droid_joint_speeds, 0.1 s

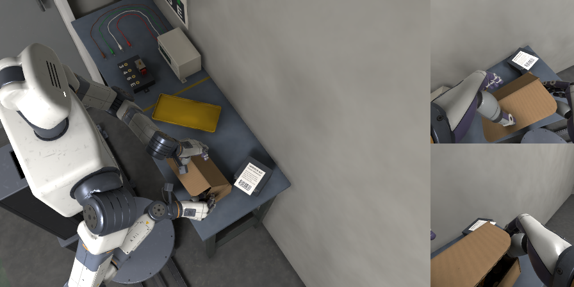R joints -38 12 -19 116 -71 -39 140, 365 -197 924, 73 31 -60, 49 -86 15, 0, tips 15 38 124, 20 54 126, 4 50 126, -12 47 121, -27 49 110. L joints 29 5 -73 116 -1 -106 79, 362 -89 1012, -7 -12 -99, -100 -6 8, 86, tips 15 4 125, 21 -97 126, 3 -97 125, -13 -98 122, -28 -98 106. Torso joints 881. Base. Camera 149 -541 2230, 24 36 -90, 85 -53 2

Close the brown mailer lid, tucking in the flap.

[0.00, 0.00, 0.00, 0.00, 0.00, 0.00, 0.01, 1.00, 0.000, 0.000, 0.000, 0.000, 0.000, 0.000, 0.000, 0.000, 0.000, 0.000, 0.000, 0.000, 0.000, 0.000, 0.000, -0.05, -0.02, -0.03, -0.12, -0.03, 0.07, 0.02, 0.11, 0.000, 0.000, 0.000, 0.000, 0.000, 0.000, 0.000, 0.000, 0.000, 0.000, 0.000, 0.000, 0.000, 0.000, 0.000, 0.000, 0.000, 0.000, 0.00]
